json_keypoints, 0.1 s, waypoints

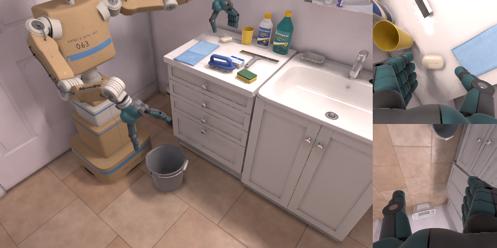R 750 -179 854, 32 28 -90, -6 96 27, 156, tips 0 -96 181, 43 93 184, 14 93 184, -14 93 184, -43 93 184. L 540 732 988, 22 -1 -98, -45 -89 -9, 105, tips 0 68 180, 43 -64 183, 14 -64 183, -14 -64 183, -43 -64 183. Camera 1474 -736 1710, -49 55 -68, 77 64 -3
{"right": {"points": [711.4, -212.0, 962.9, 755.6, -263.2, 830.2, 745.0, -93.9, 878.6], "thumb": [0.0, -95.9, 180.6], "index": [42.7, 93.0, 183.6], "middle": [14.2, 93.0, 183.6], "ring": [-14.2, 93.0, 183.6], "little": [-42.7, 93.0, 183.6]}, "left": {"points": [513.9, 732.8, 1105.6, 511.6, 675.9, 982.8, 568.3, 787.2, 994.1], "thumb": [0.0, 67.6, 180.1], "index": [42.7, -63.6, 183.5], "middle": [14.2, -63.6, 183.5], "ring": [-14.2, -63.6, 183.5], "little": [-42.7, -63.6, 183.5]}}

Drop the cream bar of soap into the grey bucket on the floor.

{"right": {"points": [712.7, -212.8, 944.2, 756.0, -263.8, 811.1, 744.9, -94.5, 859.6], "thumb": [0.0, -95.8, 180.6], "index": [42.7, 92.8, 183.7], "middle": [14.2, 92.8, 183.7], "ring": [-14.2, 92.8, 183.7], "little": [-42.7, 92.8, 183.7]}, "left": {"points": [515.4, 732.2, 1104.5, 512.5, 675.2, 981.6, 568.5, 787.4, 992.8], "thumb": [0.0, 67.7, 179.9], "index": [42.7, -63.2, 183.6], "middle": [14.2, -63.2, 183.6], "ring": [-14.2, -63.2, 183.6], "little": [-42.7, -63.2, 183.6]}}
